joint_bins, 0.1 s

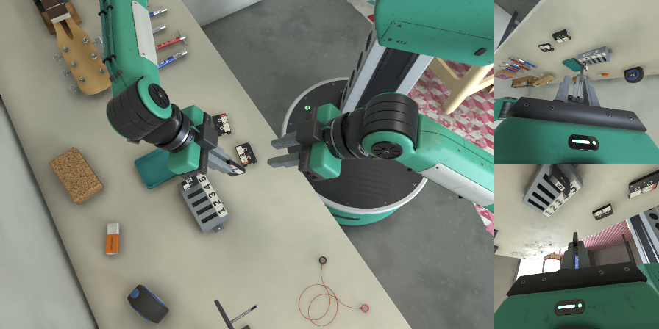R joints 58 77 -54 107 118 -84 -76, 487 -366 122, -8 57 -81, -98 -22 -5, 7. L joints 71 -3 -69 98 -112 70 6, 462 -275 166, 4 -69 -72, 100 5 0, 26. Torso joints 541. Camera 760 -269 796, -39 -8 -92, -24 97 2

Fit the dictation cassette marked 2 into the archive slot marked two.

135 123 124 126 119 120 123 0 128 128 128 128 128 128 128 60 128
